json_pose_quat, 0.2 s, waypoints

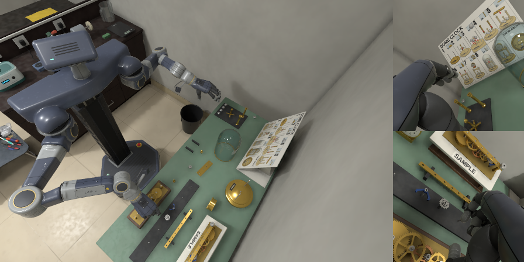R 547 -201 102, 0 -4 -100, 100 0 0, 22, tips 17 21 106, 17 73 107, 6 43 74, -10 40 66, -21 39 59. L 438 418 257, 35 20 -91, -89 -21 -39, 96, tips 15 12 123, 21 -106 124, 4 -106 125, -13 -107 122, -28 -104 102. Base. Camera 780 -259 1108, -27 46 -85, 81 59 7
{"right": {"position": [0.547, -0.201, 0.102], "rotation": [0.013, 0.709, 0.705, -0.015], "gripper": 0.022, "thumb": [0.017, 0.021, 0.106], "index": [0.017, 0.073, 0.107], "middle": [0.006, 0.043, 0.074], "ring": [-0.010, 0.040, 0.066], "little": [-0.021, 0.039, 0.059]}, "left": {"position": [0.438, 0.418, 0.257], "rotation": [0.192, -0.775, 0.596, -0.080], "gripper": 0.096, "thumb": [0.015, 0.012, 0.123], "index": [0.021, -0.106, 0.124], "middle": [0.004, -0.106, 0.125], "ring": [-0.013, -0.107, 0.122], "little": [-0.028, -0.104, 0.102]}, "base": [0.000, 0.000, 0.000]}

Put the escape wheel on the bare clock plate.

{"right": {"position": [0.593, -0.189, 0.096], "rotation": [0.022, 0.709, 0.704, -0.022], "gripper": 0.018, "thumb": [0.017, 0.024, 0.105], "index": [0.018, 0.069, 0.106], "middle": [0.006, 0.043, 0.071], "ring": [-0.010, 0.040, 0.063], "little": [-0.021, 0.039, 0.057]}, "left": {"position": [0.439, 0.419, 0.257]}}
